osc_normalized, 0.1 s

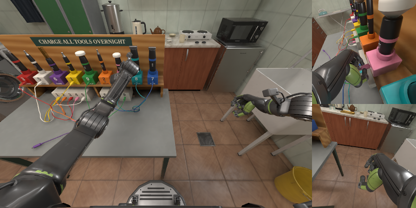R 439 -374 166, 16 43 -89, 96 -26 4, 16, tips 17 25 107, 17 69 108, 7 43 74, -10 40 66, -21 39 59. L 673 231 152, 45 4 -89, 2 -100 -3, 2, tips 18 -35 106, 18 -61 108, 6 -44 68, -9 -40 61, -20 -40 54. Base. Head 0 46. Camera 103 -2 555, 69 0 -72, 0 -100 0

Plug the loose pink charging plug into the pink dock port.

[0.000, 0.000, 0.000, 0.000, 0.000, 0.000, 0.67, 0.000, 0.000, 0.000, 0.000, 0.000, 0.000, 0.000, 0.000, 0.000, 0.000, 0.000, 0.000, 0.000, 0.000, 0.000, 0.000, 0.000, 0.000, 0.000, 0.000, 0.000, 1.00, 0.000, 0.000, 0.000, 0.000, 0.000, 0.000, 0.000, 0.000, 0.000, 0.000, 0.000, -0.009, -0.003, 0.001, -0.009, 0.000, 0.000, 0.000, 0.000, 0.000]
